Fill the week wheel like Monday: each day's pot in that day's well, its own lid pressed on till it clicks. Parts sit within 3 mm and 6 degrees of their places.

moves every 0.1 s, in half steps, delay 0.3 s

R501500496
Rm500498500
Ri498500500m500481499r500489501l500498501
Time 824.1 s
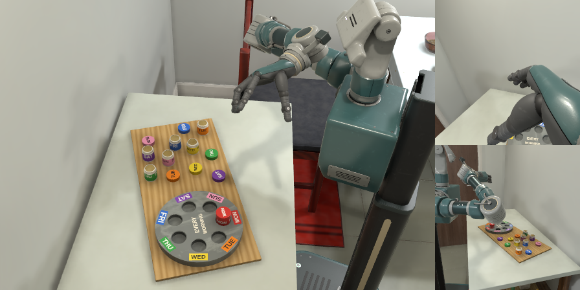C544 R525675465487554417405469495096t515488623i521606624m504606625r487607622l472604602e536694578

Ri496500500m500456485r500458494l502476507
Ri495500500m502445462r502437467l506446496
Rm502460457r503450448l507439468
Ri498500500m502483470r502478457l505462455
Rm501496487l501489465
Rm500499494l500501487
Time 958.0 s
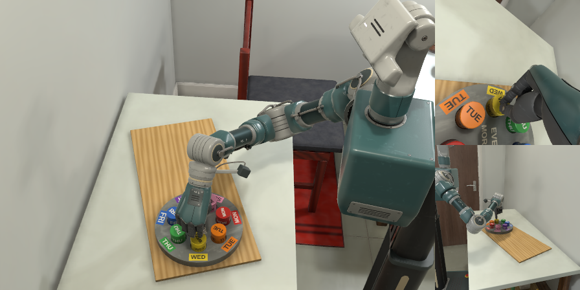C544 R492757443500600500471500404000t514539624i517549625m506544568r490541560l478540555e550733524

R511526505t502510497i501492497m501500500r500499500l501500500
R500530498t502511497i501491497m500500497r500501498l500501498
R501528496t501504499i500498499r500500497l500500498
R500534498m499500500r500500499l500499500
R498538498t502513496i502489496m500500501l501500500
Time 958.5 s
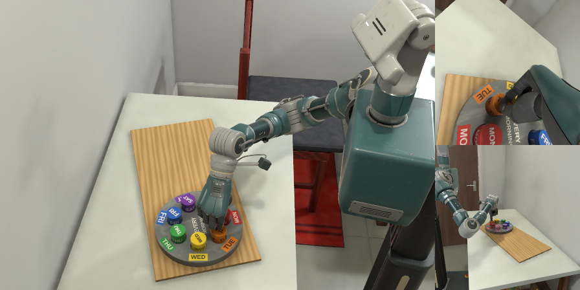C544 R502759448500600500471499404000t514539624i517549625m507544569r490540562l479540556e559734529

Rm500501498r500501498l500501499
R498534498m500500497l500501498
R498504498t502510497i501492497m500500497l500501498
R500476498t502508498i501494498r500501499
R500470498t502506499i500496499m500500501r500500501l500500501
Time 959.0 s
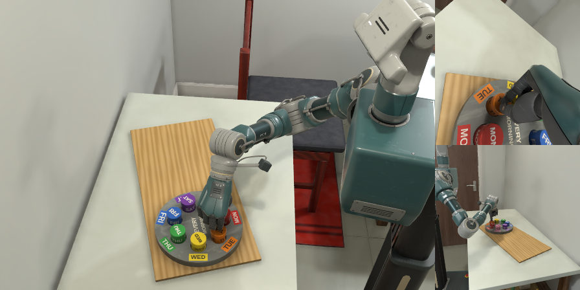C544 R502759448499600500471500404000t514540624i517549625m506544567r490541559l478541554e558735529

Rt502504499i500498500m500500504r500499503l501499503
Rm500500505r500499504l501499504
Rt503511497i502491497
R500498498t503512496i502489496m501500500r500501500l500500499
R502484509503498507500t501497501i499504501m500499500r499500500l500499500
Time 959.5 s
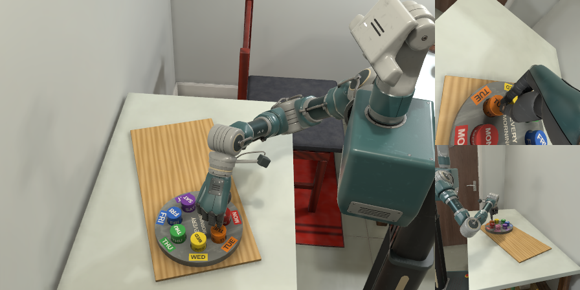C544 R502755448500600500471500404000t513540625i517551625m506544567r490541560l479540555e557734529

R502470525503496513500t501467503i498534503m500500503r500500502l500500502
R504462552503494515500t500451499i498551499m500500505r500500502l501498503
R505462575503494515500t501454496i500546496m500500504r500500502
R506468590503494515500i500525495r500500502l500500502
R505476595505494513500
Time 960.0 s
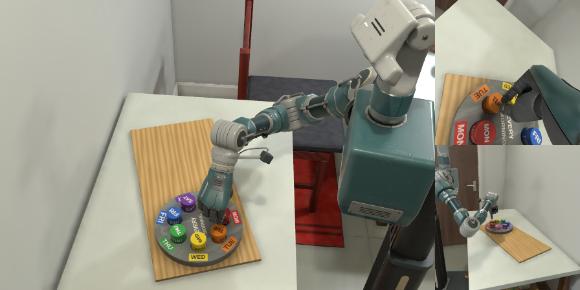C544 R502751452494600501473499404018t514523628i515570629m506543571r490541563l479540557e559731534

R504482599505494513500t500497499r500500502
R504486599503494513500r500499501
R504490599503496515500
R504494597503496515500
R505496587505494513500
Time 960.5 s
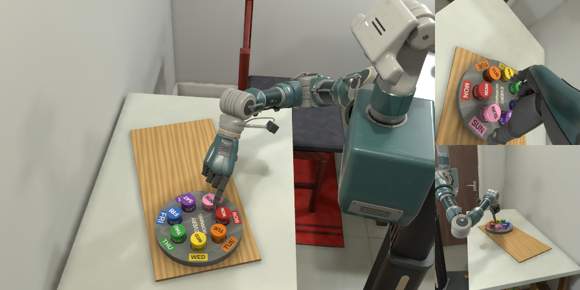C544 R503744477481598503478499402072t515487623i515606624m506543574r490541566l479539560e575720549

R503498577505494513500
R501500560503494515500
R502500544503496515500
R503500523
hold
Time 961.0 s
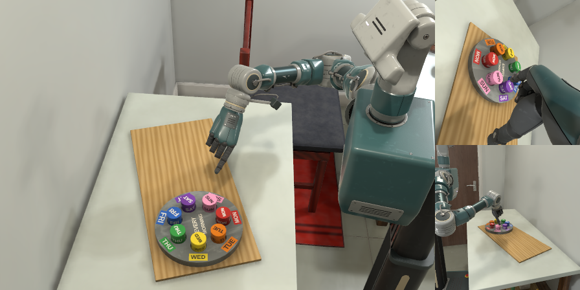C544 R503743501468595505483500401072t515487623i515606624m506543574r490540566l479539560e592709557

hold
hold
hold
hold
hold
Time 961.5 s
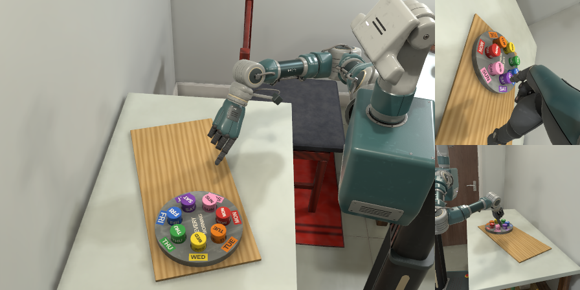C544 R503743506463593506484500401072t515487623i515606624m506543574r490540566l479539560e595707558

hold
hold
hold
hold
hold
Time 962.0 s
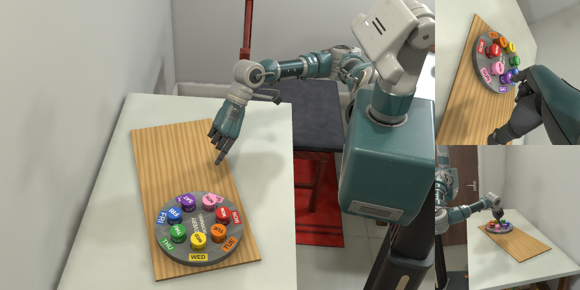C544 R503743506463593506484500401072t515487623i515606624m506543574r490540566l479539560e595707558

hold
hold
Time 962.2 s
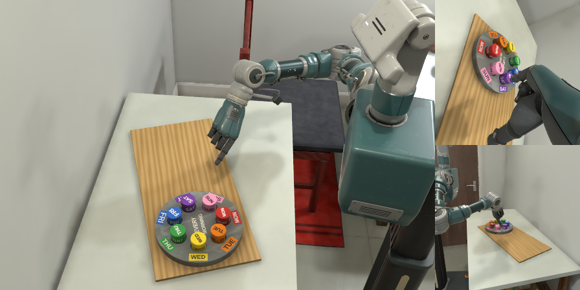C544 R503743506463593506484500401072t515487623i515606624m506543574r490540566l479539560e595707558

hold
hold
hold
hold
hold
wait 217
done
